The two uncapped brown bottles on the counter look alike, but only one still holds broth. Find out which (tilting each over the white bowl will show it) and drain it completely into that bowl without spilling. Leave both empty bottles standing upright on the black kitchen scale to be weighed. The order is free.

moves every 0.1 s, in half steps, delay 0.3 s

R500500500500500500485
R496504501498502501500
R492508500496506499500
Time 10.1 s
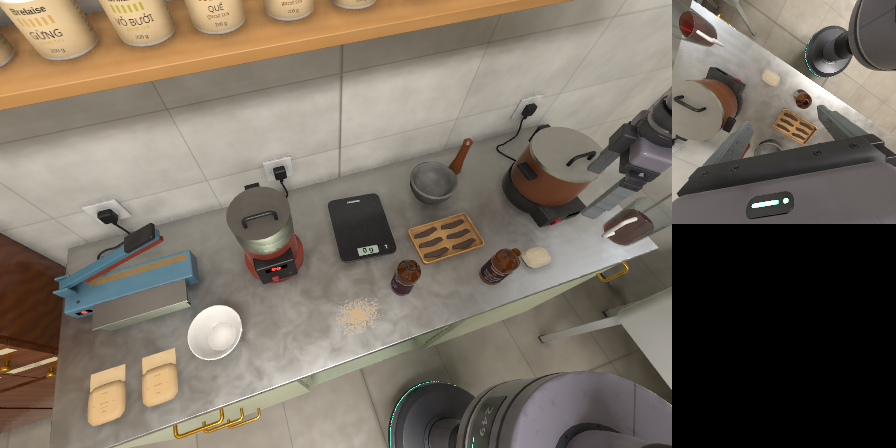C560 R627633346500600500455500411110e611540272

R484520500491512498500
R471532499487518497500
R461540500483524498500
R459544501481528499500
R457546501481530499500
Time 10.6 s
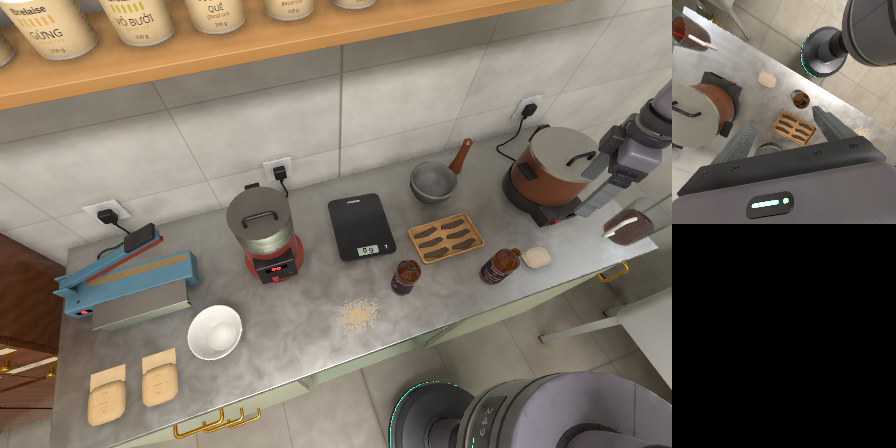C560 R624636346501600495449496414095e610542274

R454546500479530497500
R454546500479530497500
R454546500481530499500
R456544499481530499500
R454544500481528499500
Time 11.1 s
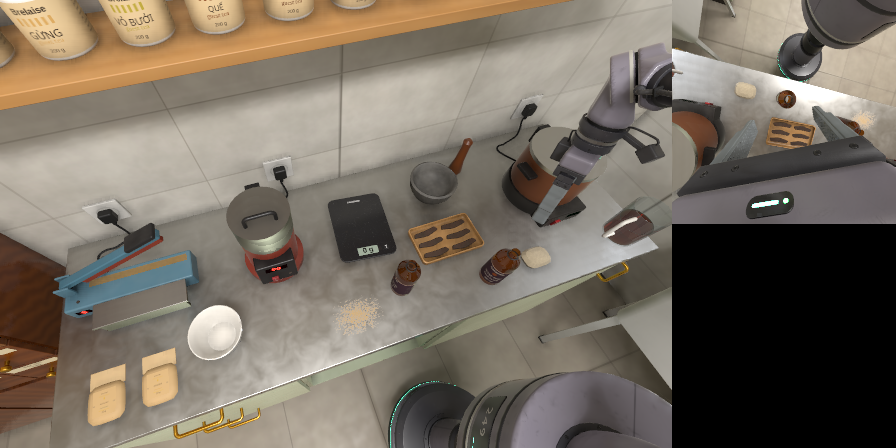C560 R612648346499597476427483433095e607551287

R454544500481528499500
R454544500481530499500
R454542500479530499500
R456542499479530497500
R456540499481530497500
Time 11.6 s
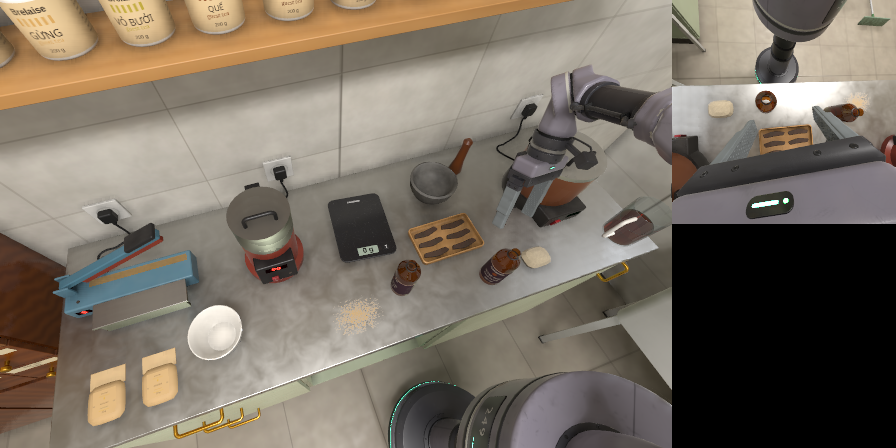C560 R599660346493591459412475460095e603565300

R454540498481530499500
R454538498481530499500
R456538499481530499500
R458538499481530499500
R458536497481530499500
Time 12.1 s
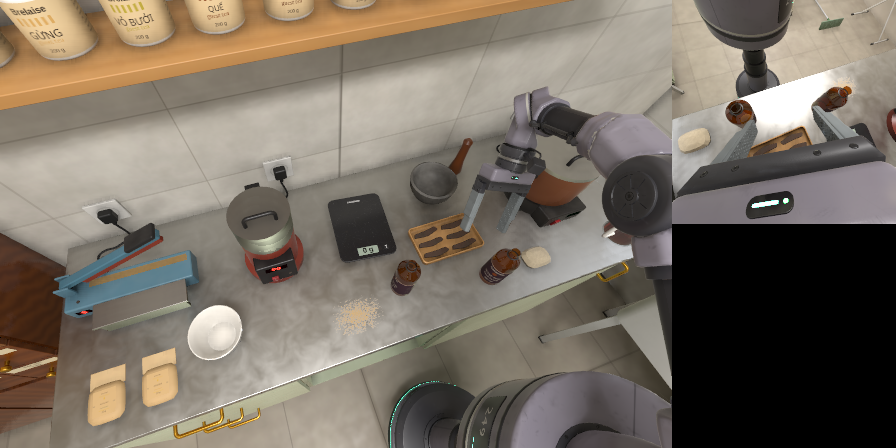C560 R587672345481582445404473493095e600583309

R458534497481530499500
R460532496479530499500
R462530496479530499500
R464528495479530499500
R464526495479532499500
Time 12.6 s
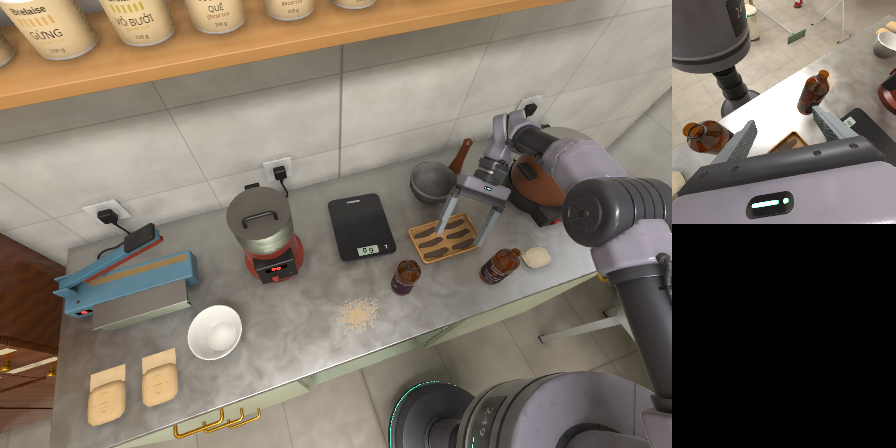C560 R575681345467571438406478525095e599600314

R465526493481530499500
R467524492481530497500
R469520492479530497500
R475518490481528499500
R479514491485526500500
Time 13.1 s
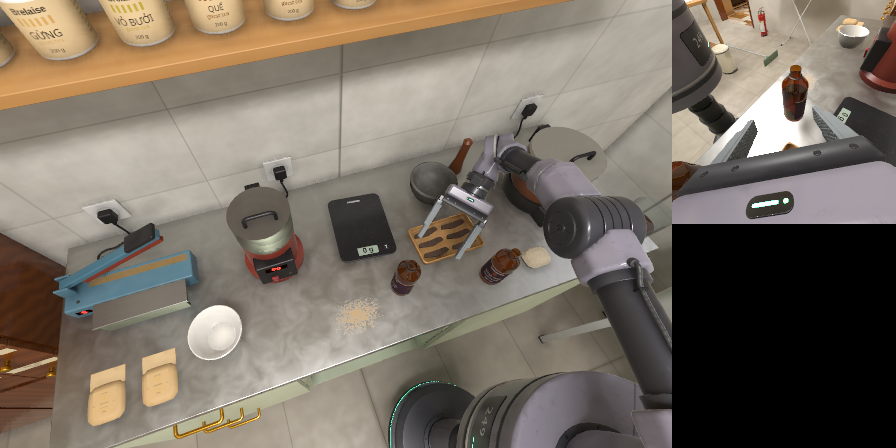C560 R565689343451559436416488553095e600613315

R485508491489520499500
R490506494491512498500
R495504497496506499500
hold
hold
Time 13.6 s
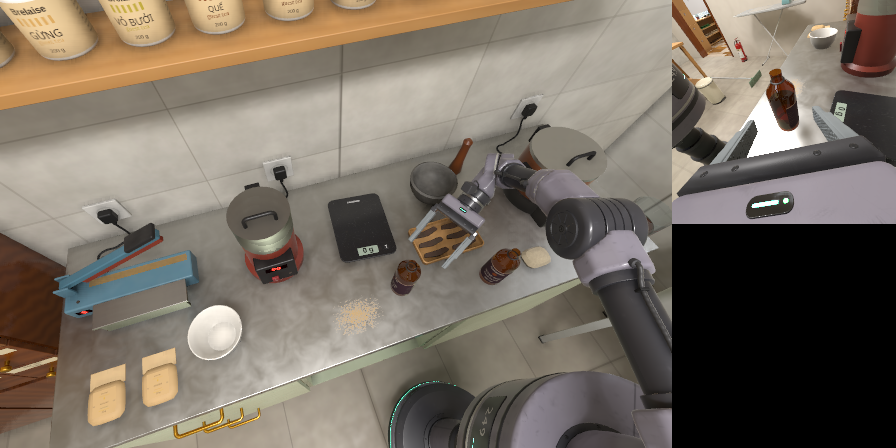C560 R559693340438551440431499572095e601614315

R495504495
R489510490
R478516481
R468524471
R462530465
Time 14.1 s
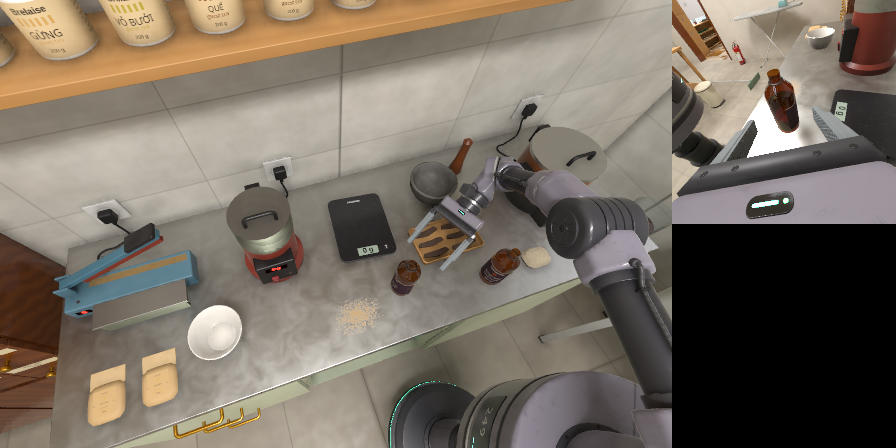C560 R557694339437550441432500573095e601613315

R459532463
R459532463
R461530463
R469526469
R475520476500500500485
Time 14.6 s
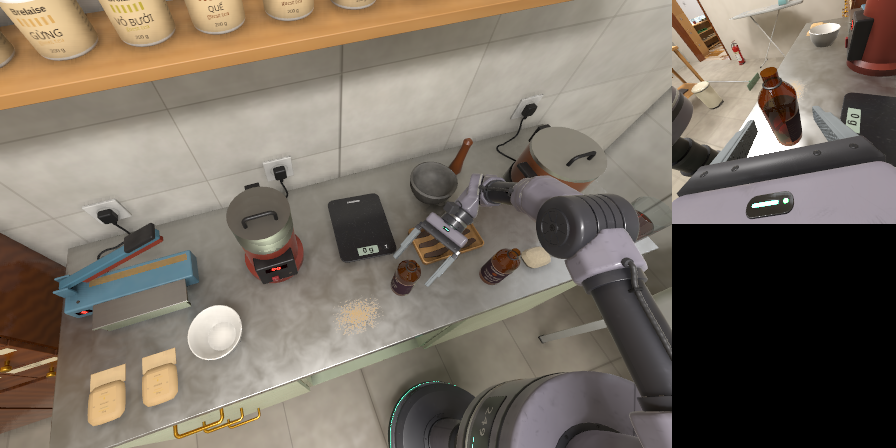C560 R548701330437550441432500573095e596611315

R484512486
R492506494
R497502497
hold
hold
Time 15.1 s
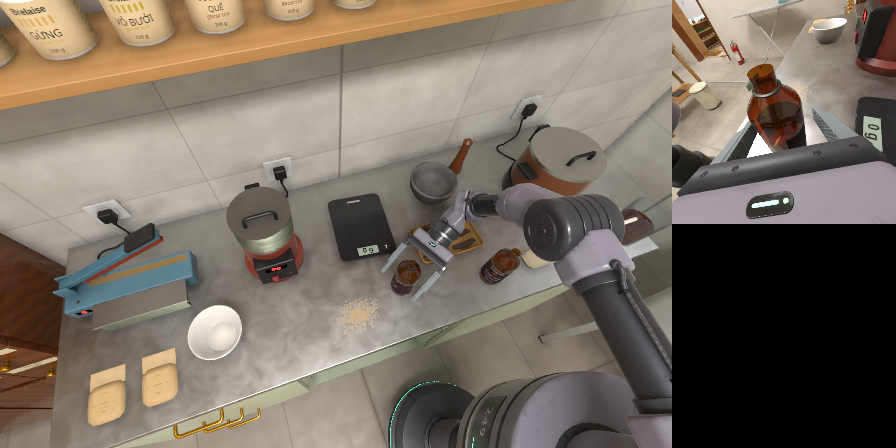C560 R541707324437550441432500573095e590611314

R500500500500500500473
hold
hold
hold
hold
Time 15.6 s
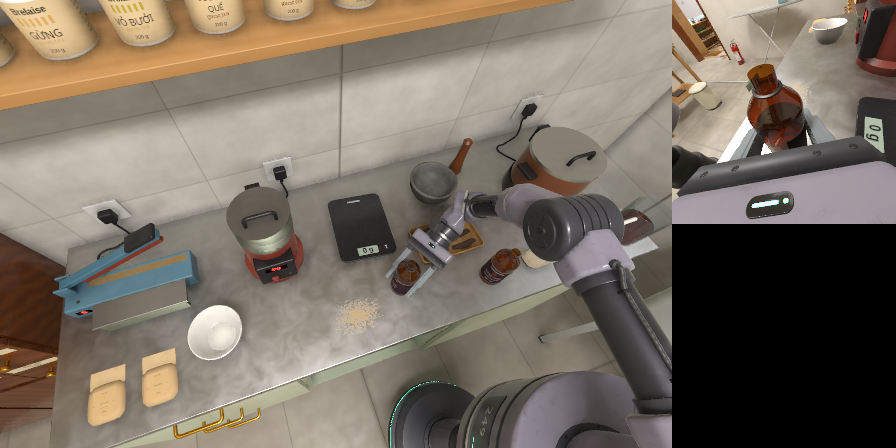C560 R540707323437550441432500573057e590611314

hold
R500494500
R496486499
R480468493500504500500
R461452487500510500500
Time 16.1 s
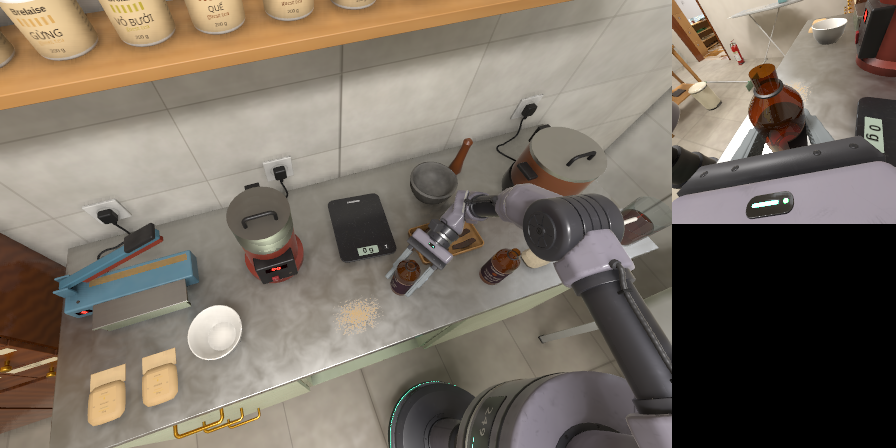C560 R540707323437550441432500573057e590611314

R443446480500518500500
R427448476500526500500
R419454474498530501500
R414458471497528503500
R413460467491526504500
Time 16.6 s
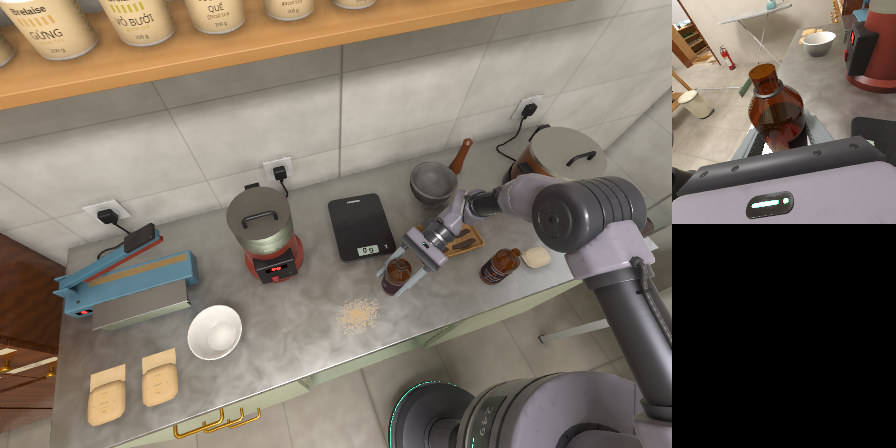C560 R530697320431550448440500580057e586599312

R410462466485524506500
R410466466480524510500
R410470466478524510500
R408472466477524508500
R408474464477524508500
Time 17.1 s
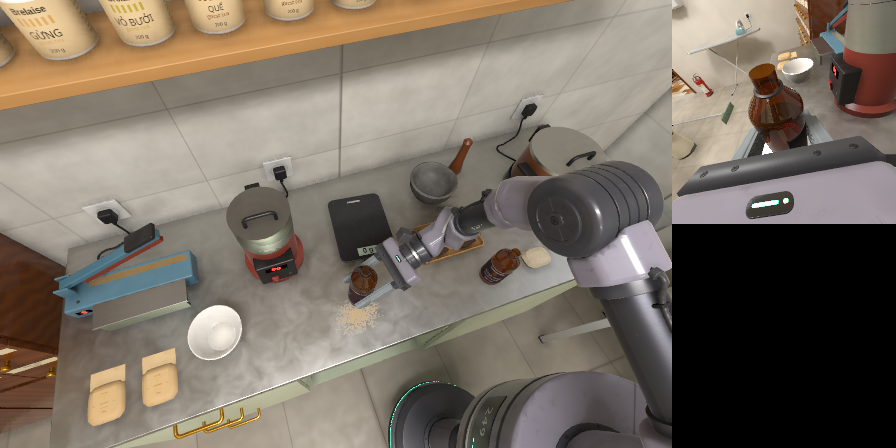C560 R506686311419545463461506592057e575584305

R407478462477524508500
R408482464477524506500
R410486464476522504500
R410488464478522502500
R407490462478524502500
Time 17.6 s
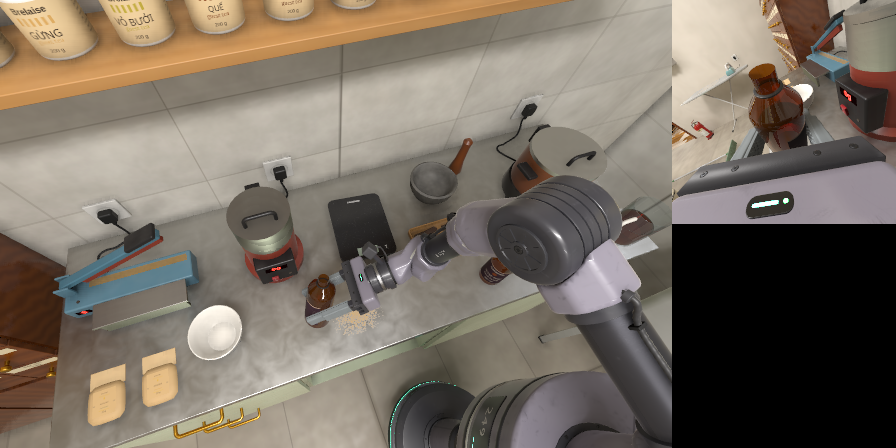C560 R481679301409532473481524595057e560582297

R407494462478524502500
R408500464477522500500
R408502464477522498500
R408506464475522498500
R410508464477520498500
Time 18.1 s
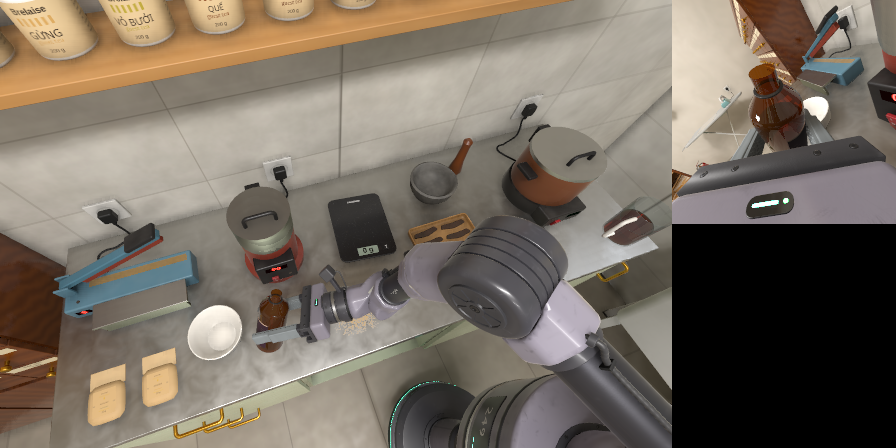C560 R456677291405527486499544590057e543584284

R410512466476520496500
R410518466476520496500
R410522466476518496500
R413526467476516496500
R422528471478516495500
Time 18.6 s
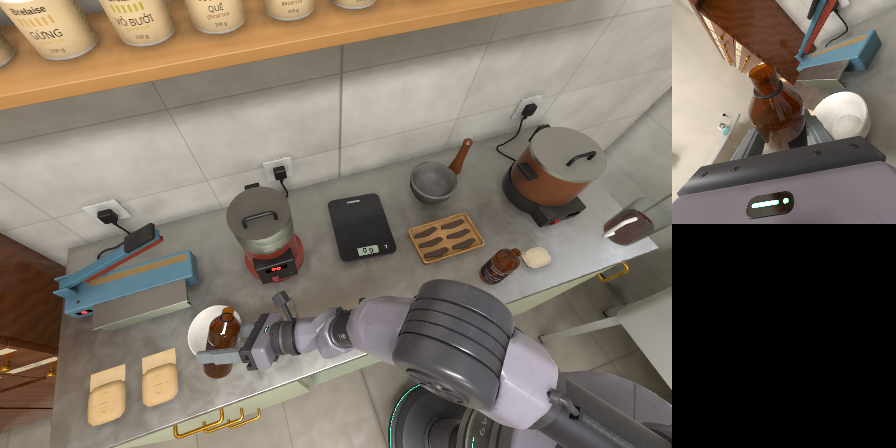C560 R431680282404528498516563576057e529589269

R436526476480514495500
R456518483487508497500
R473510491493504498500
R486504495496502499500
hold
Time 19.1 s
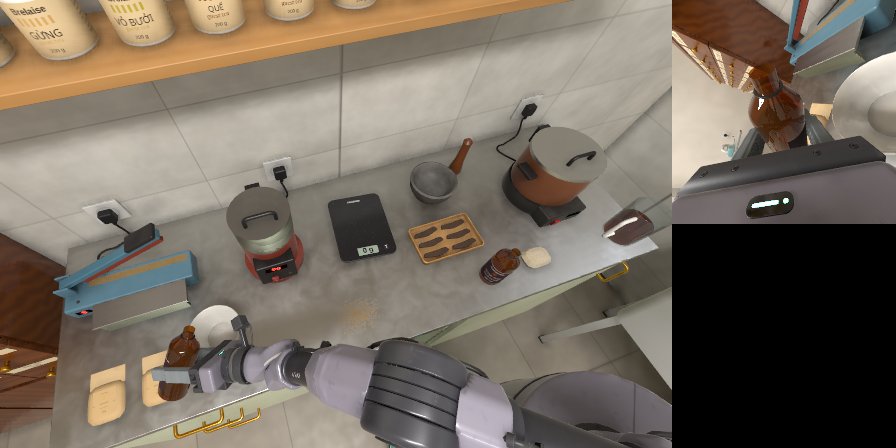C560 R410687274405532504528575560057e521601256

hold
hold
R500500500496502501500
R499500498490502503500
R497502495484504502500
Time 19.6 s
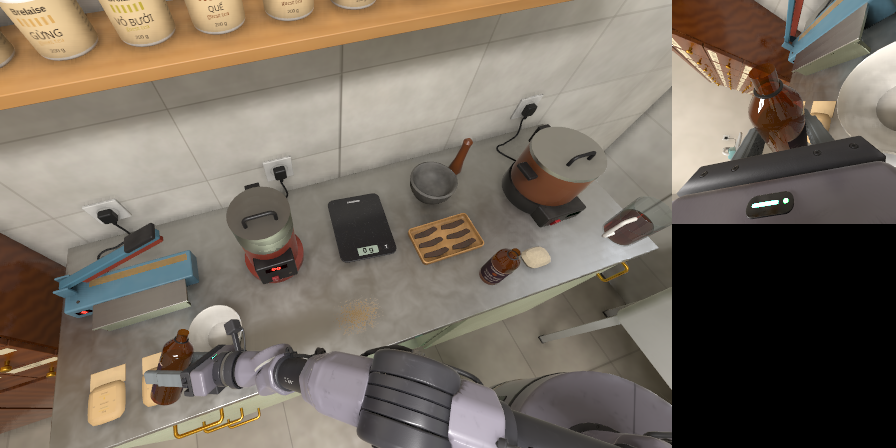C560 R408688273406532505529577557057e520604255

R496504493476506502500
R496504491470506504500
R496504491468506504500
R498504492468506502500
R498502494466506503500
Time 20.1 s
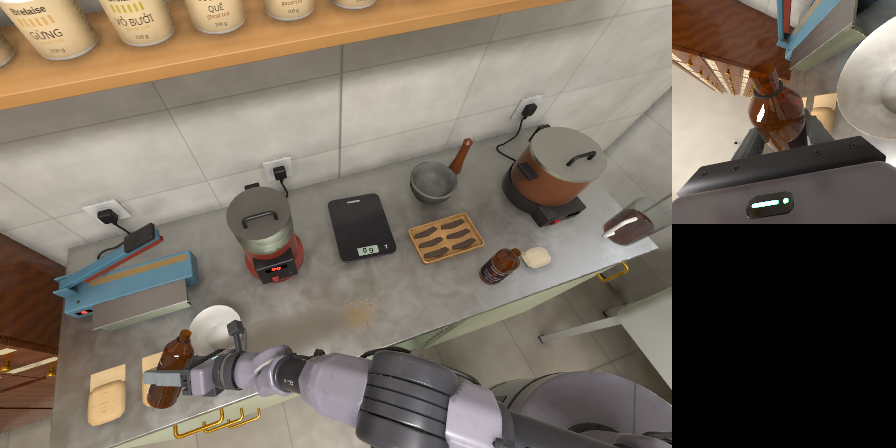C560 R407689272405531504530585544057e519605254

R499500496468504502500
R499502496469504502500
R499502496471502501500
R499500498474502503500
R500498500476500502500
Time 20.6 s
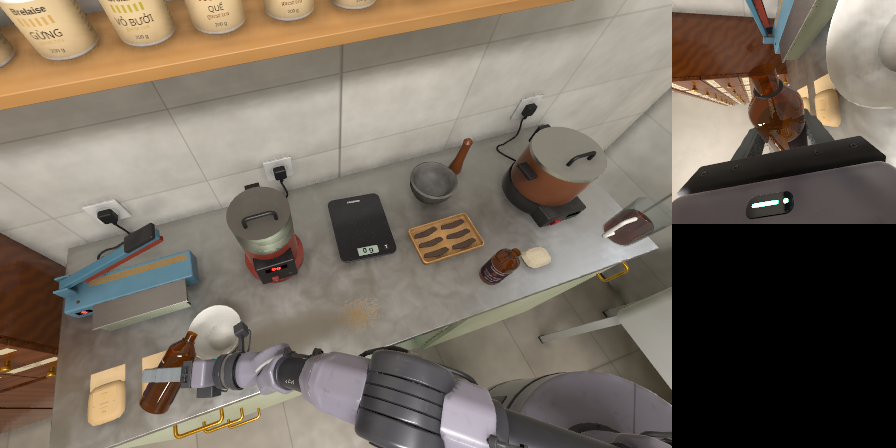C560 R406690270404529499529595514057e519608255

R500496500480500501500
R502496499480500501500
R502496499480500501500
R502494501480500501500
R502494501480500501500
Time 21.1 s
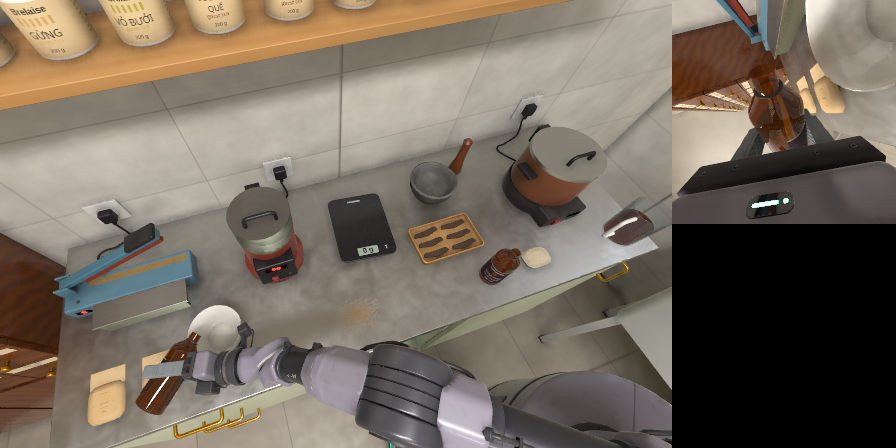C560 R406690270404527494527596491057e520610257

R502494501480498501500
R502494501480498501500
R501492504480498501500
R501492504480498501500
R503492503480498501500
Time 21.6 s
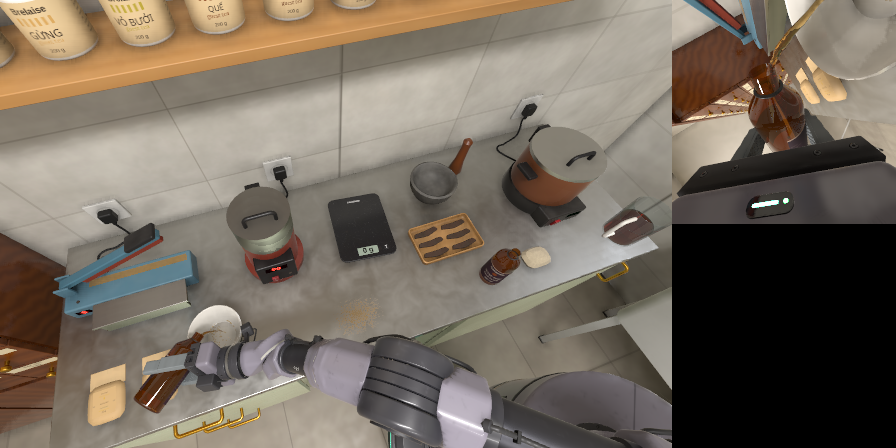C560 R406688270404524488526592472057e521611259

R503490505480498501500
R503490505478496502500
R506490507478496502500
R506488507476496502500
R506486507474494503500
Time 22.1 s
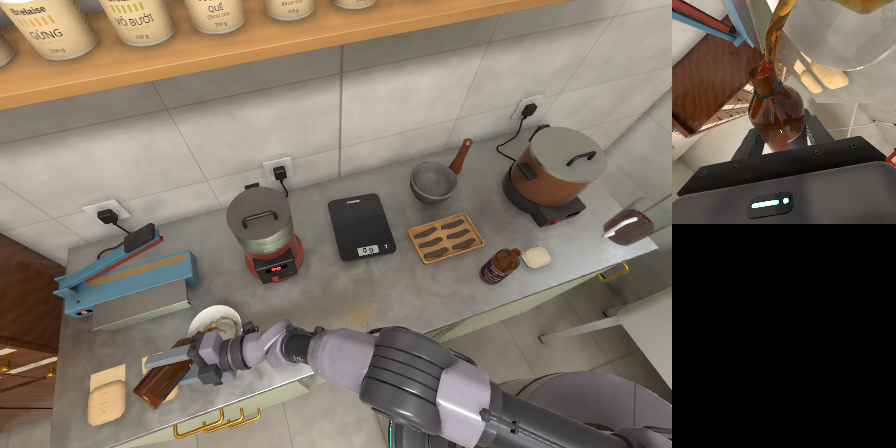C560 R407686271404520482526585454057e522613262

R507488511474494503500
R507486511474494503500
R507486511472494503500
R507486513472492505500
R507486511476492504500
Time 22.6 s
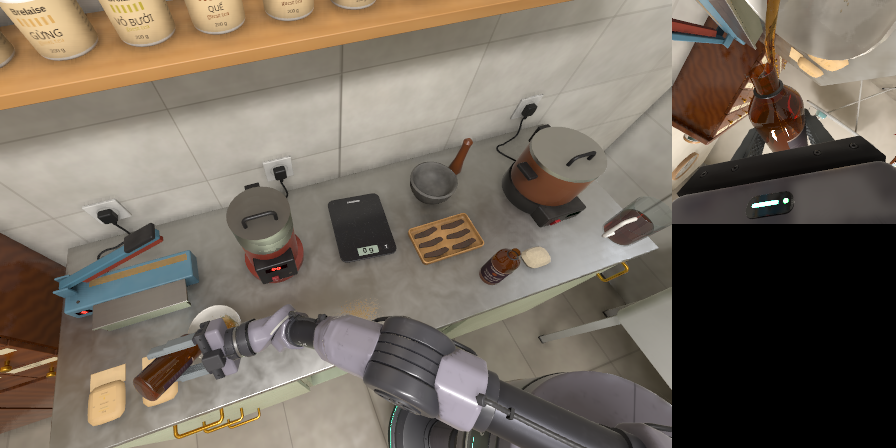C560 R409683273404513474527572436057e524616266

R507488511480494503500
R506492507485496504500
R503496503490498503500
R501498502
hold
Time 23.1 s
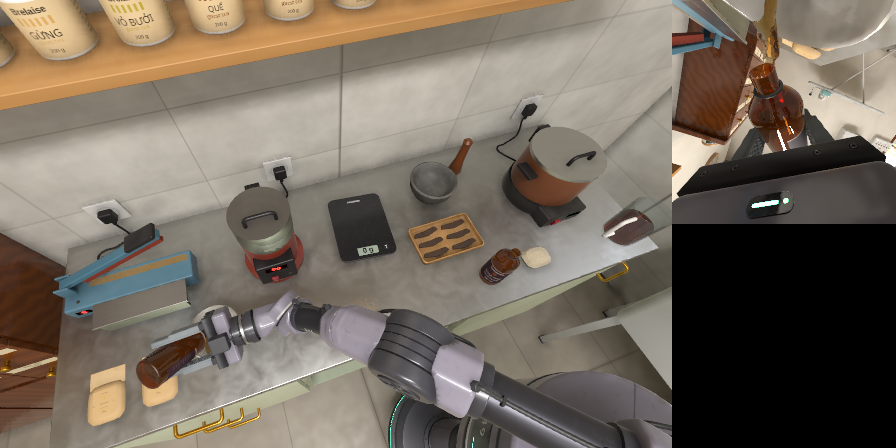C560 R410679276406503466529557423057e526623270

hold
hold
hold
hold
hold
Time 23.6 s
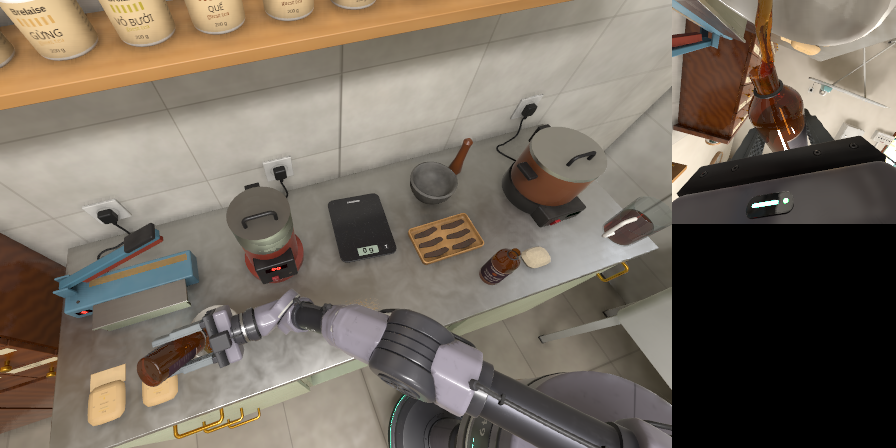C560 R411679276406501466529555422057e527625271

hold
hold
hold
hold
hold
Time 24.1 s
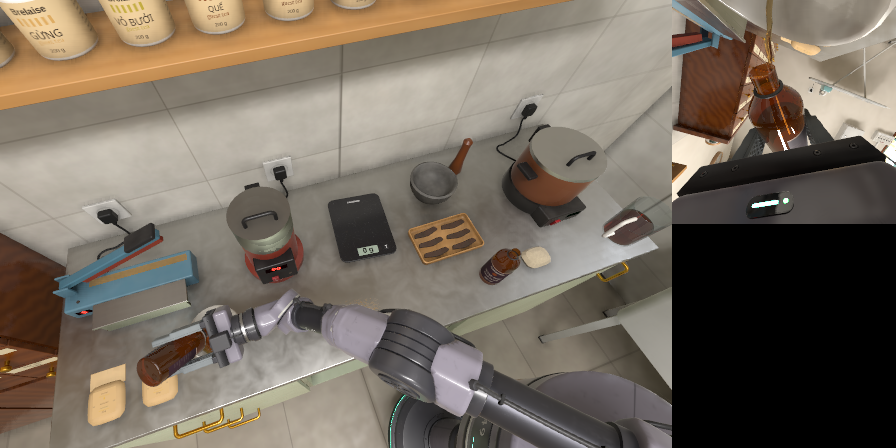C560 R411679276406501466529555422057e527625271

hold
hold
hold
R499502498504500499500
R497506495510502499500
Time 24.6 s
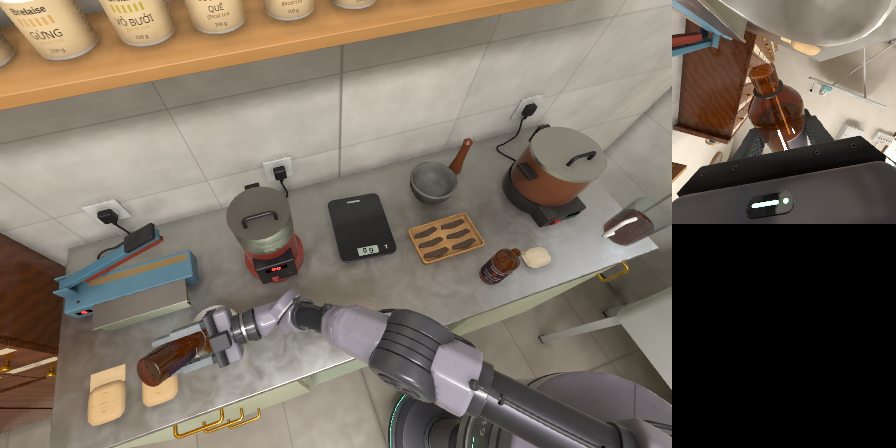C560 R411679276406501466529555422057e527625271

R494510491518506497500
R493512487526508495500
R490512486532508496500
R490514486536508495500
R492514486538508494500
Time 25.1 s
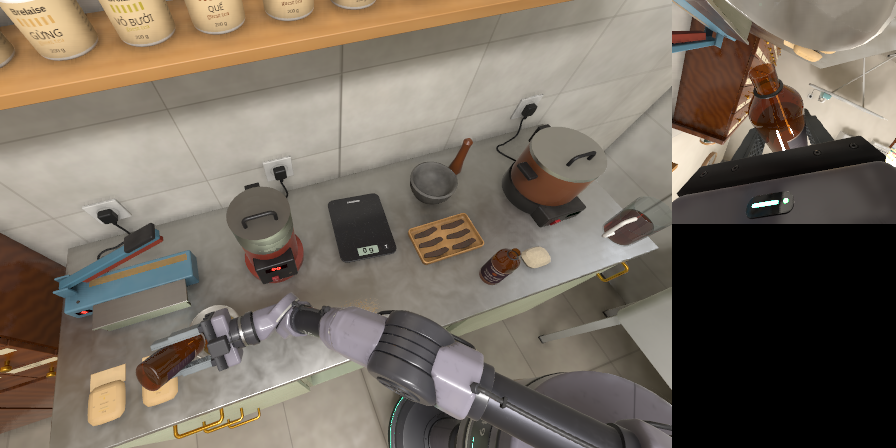C560 R410681275405506469528562427057e526623270

R493510487538508496500
R493510489536508497500
R494508491536506497500
R494504491536504497500
R499504496536504497500
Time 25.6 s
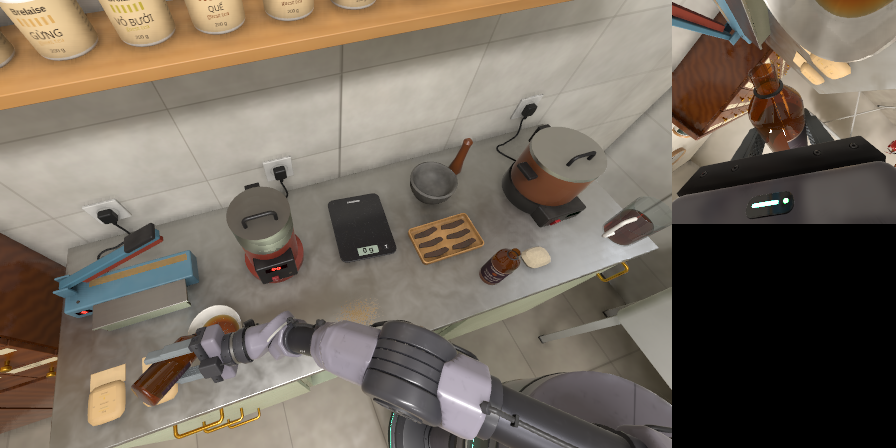C560 R407684271404518480526583450057e523613264

R521500509532502496500
R549500522526502495500
R576498536523500494500
R590500544523500494500
R594502552523500494500
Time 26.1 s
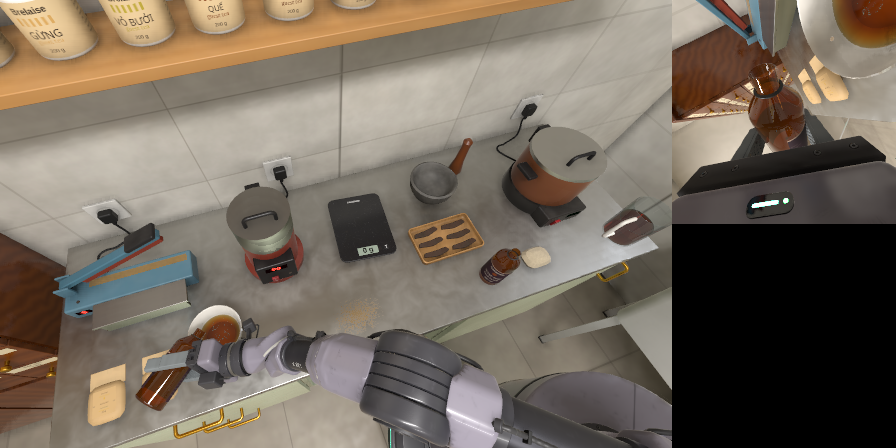C560 R410685272404526490528594479057e521606260

R595502553525498491500
R595502555525498491500
R594500560525498491500
R591502563525498491500
R590502565525498491500
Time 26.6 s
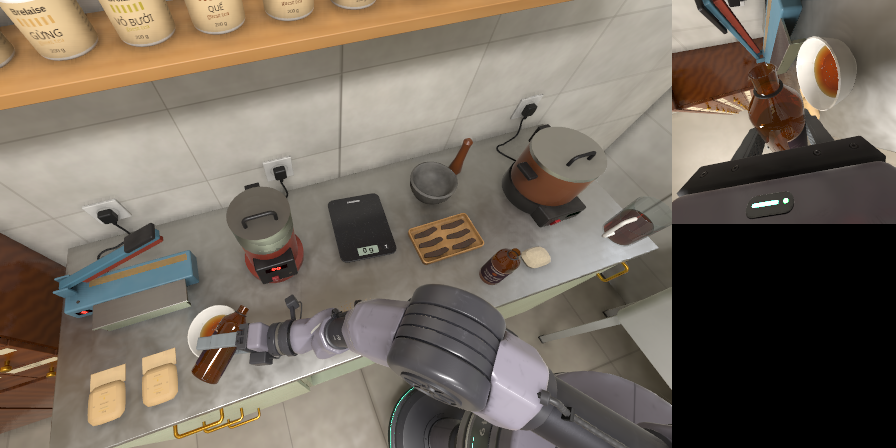C560 R435685285406534497534594501057e528591268

R587502570527498493500
R585502573529498492500
R582502575528498490500
R581502578528498490500
R577502581531496492500
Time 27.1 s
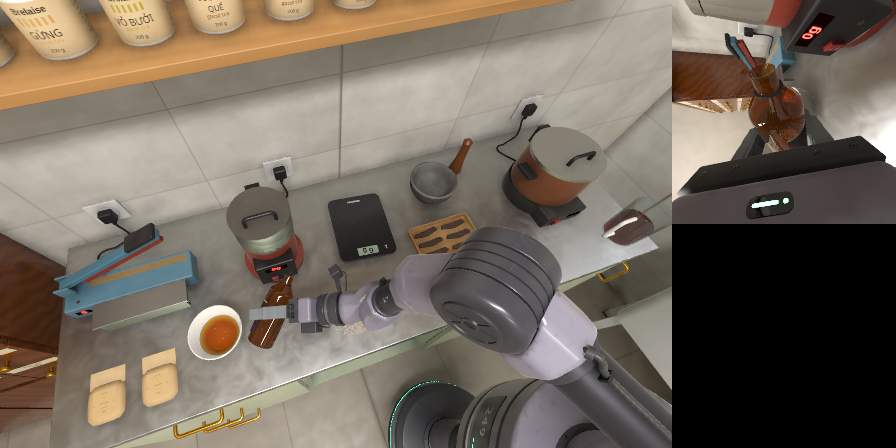C560 R460686302409540505540588525057e540583280

R574502586533496491500
R569504589532496489500
R565504590532496487500
R560506592534494487500
R556506593536494488500
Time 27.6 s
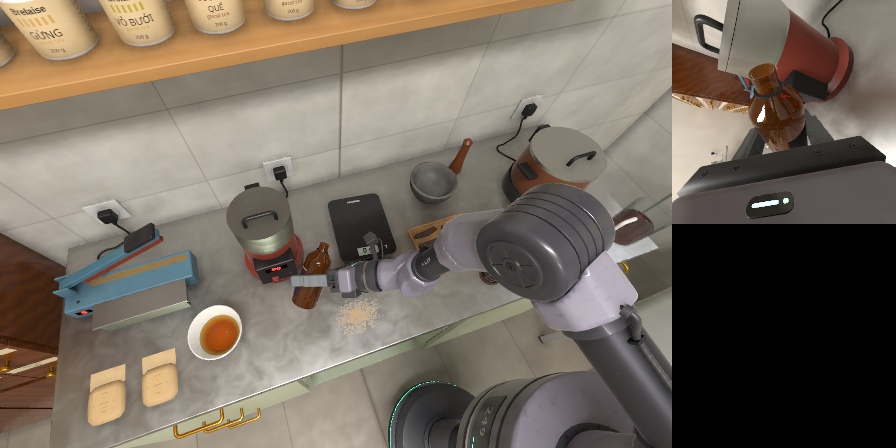C560 R481686324412545515546573551057e554580292

R549508592536494488500
R543508592534496487500
R538508589533496485500
R533510586535494484500
R526512582535494484500
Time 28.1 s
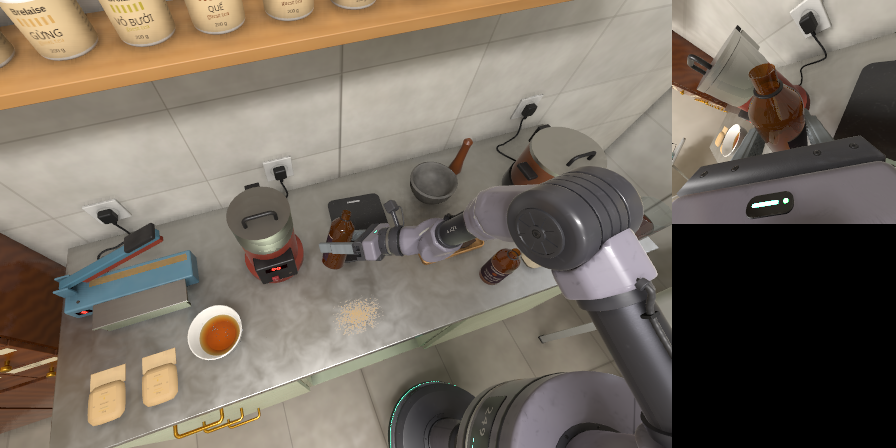C560 R496688349416548524548546574057e567583301

R521514579533496485500
R517520580533496485500
R516524583529496486500
R512532576518496491500
R506538561509498496500
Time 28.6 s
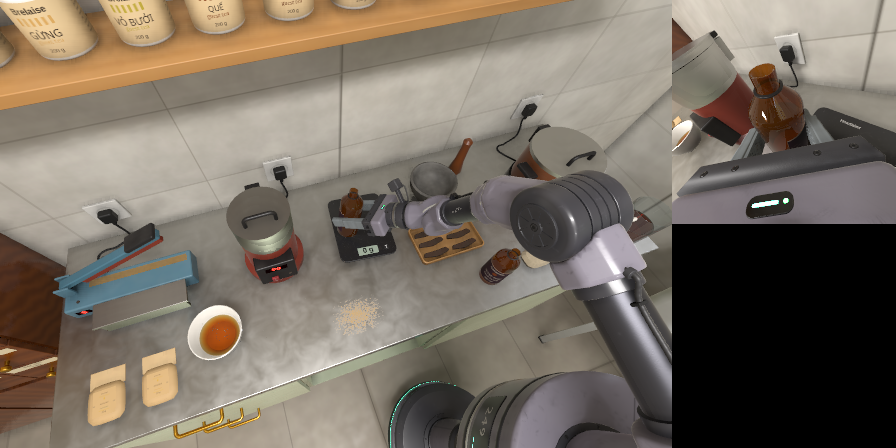C560 R504692372421550535547513587057e573590306

R502536539
R499530519
R498520507
R498510501
hold
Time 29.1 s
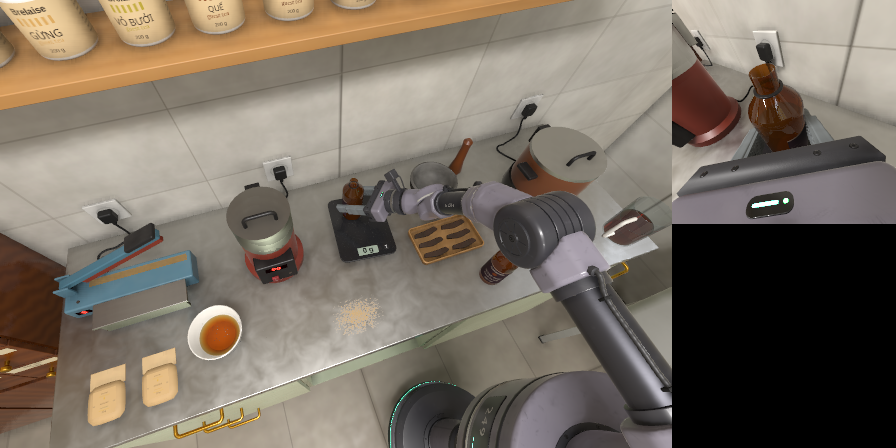C560 R506701388423550538544500590057e575606310

hold
R498500501
hold
hold
hold
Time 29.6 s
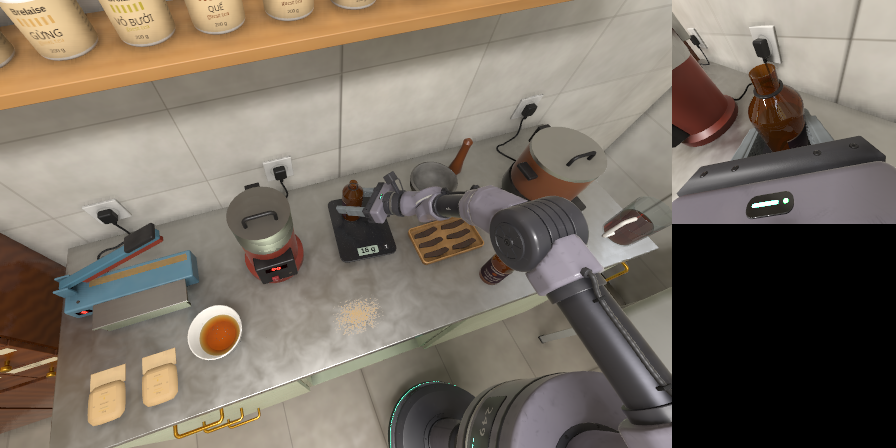C560 R506703389423550539545500589057e575610311

R500500500500500500525
hold
hold
hold
hold
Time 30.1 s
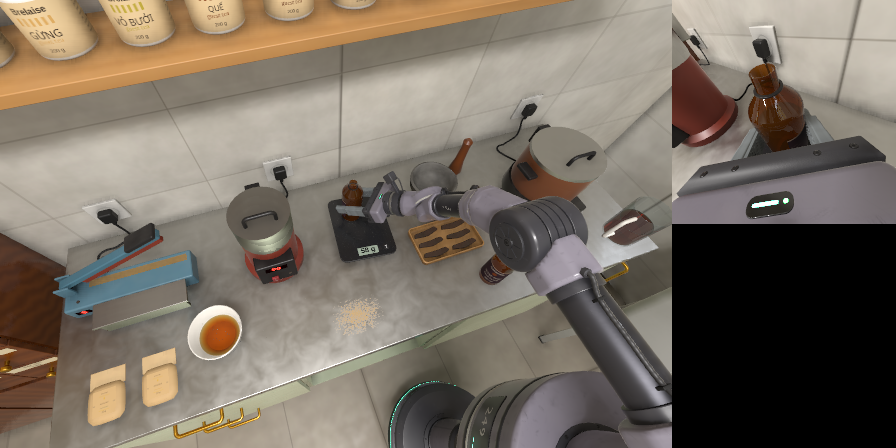C560 R506703389423550539545500589057e575610311

hold
hold
R503498497
R507496496
R518488491
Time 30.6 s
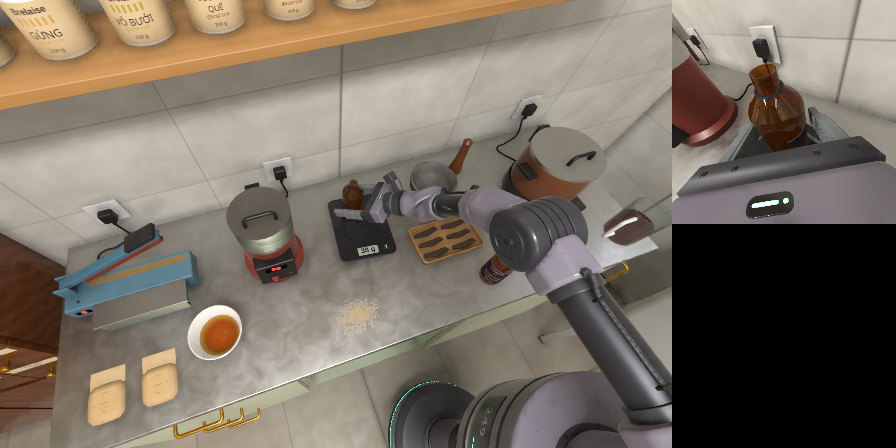C560 R506703389423550539545500589082e575610311

R531480484
R544470478
R551462474
R547460475
R538464480
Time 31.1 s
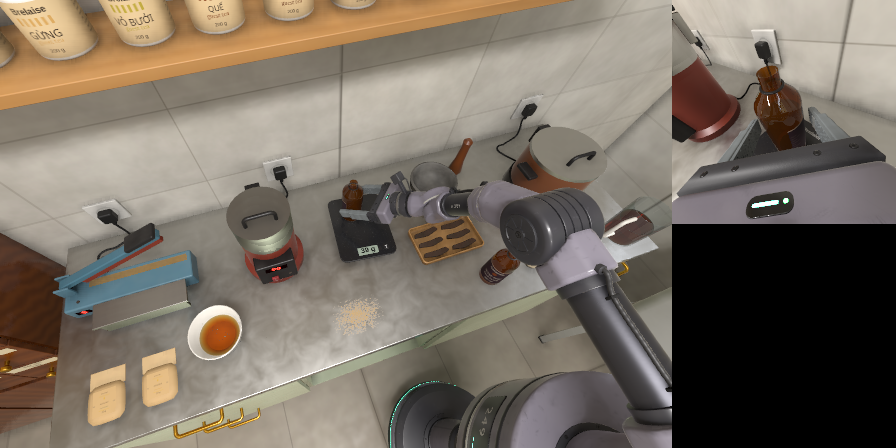C560 R511699386423550539545500589082e577605311

R527474487
R516484492498500501500
R507492496
hold
hold
